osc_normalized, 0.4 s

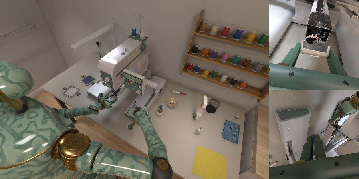R 448 -237 219, 41 59 -70, -37 81 46, 7. L 532 11 115, 92 -3 -40, -3 -100 0, 61. Base. Camera 11 -520 1014, 58 35 -74, 50 -86 -1

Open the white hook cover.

[0.000, 0.000, 0.000, 0.000, 0.000, 0.000, 1.00, 0.035, -0.006, -0.144, 0.005, 0.003, -0.001, -0.38, 0.000, 0.000, 0.000]
